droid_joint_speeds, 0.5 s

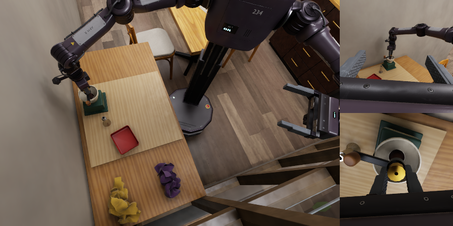R joints 74 61 -102 32 -69 17 -77, 439 -659 1011, 0 0 -100, -62 -78 0, 30. L joints 74 52 -46 84 -64 60 -122, 529 119 1463, -12 -99 -7, -99 12 7, 110. Torso joints 930. Base. Camera 818 -190 1852, -41 0 -91, -24 97 11

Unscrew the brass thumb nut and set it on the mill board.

[0.23, 0.03, -0.50, 0.19, 0.19, 0.23, -1.80, 0.99, 0.00, 0.00, 0.00, 0.00, 0.00, 0.00, 0.00, 0.00, 0.000, 0.000, 0.000, 0.000]
